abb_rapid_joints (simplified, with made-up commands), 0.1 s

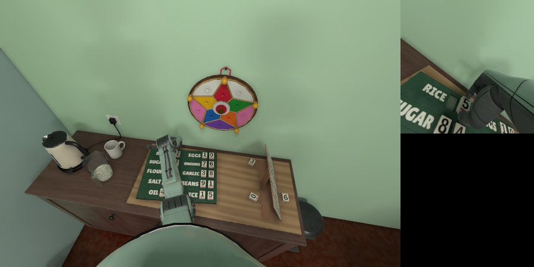R joints 1 29 58 -18 -54 31, 764 -50 80, 0 -1 -100, 90 -43 0, 20, tips 19 30 149, 20 85 150, 8 53 77, -13 51 68. Torso joints 811. Base. Head -16 49. Camera 105 -22 968, 63 -19 -75, -28 -96 0
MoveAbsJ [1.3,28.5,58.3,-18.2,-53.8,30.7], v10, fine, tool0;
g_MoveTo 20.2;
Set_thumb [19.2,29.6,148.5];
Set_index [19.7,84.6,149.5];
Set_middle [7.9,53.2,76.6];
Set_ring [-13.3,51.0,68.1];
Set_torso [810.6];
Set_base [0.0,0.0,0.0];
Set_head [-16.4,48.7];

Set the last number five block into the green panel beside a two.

MoveAbsJ [0.8,30.7,52.7,-15.6,-48.8,27.2], v300, fine, tool0;
g_MoveTo 5.2;
Set_thumb [19.9,41.0,146.2];
Set_index [21.0,74.2,147.6];
Set_middle [7.9,53.2,76.5];
Set_ring [-13.3,50.6,68.4];
